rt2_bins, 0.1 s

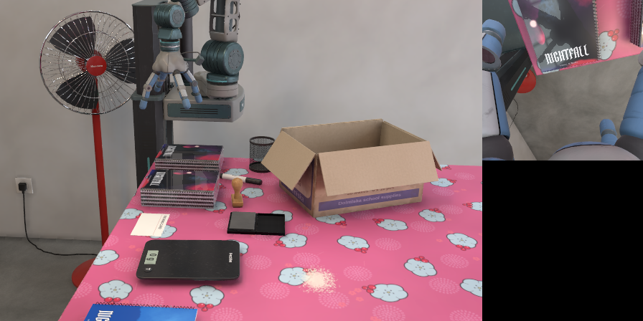R -28 -359 216, 0 0 -100, -85 -53 0, 160, tips 0 -93 158, 124 0 138, 0 93 158, -124 0 138. Camera 296 -2091 658, -6 94 -34, 100 6 1

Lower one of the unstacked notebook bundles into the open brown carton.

0 131 127 124 128 128 142 0 128 128 128 128 128 128 128 128 128 128 128 128
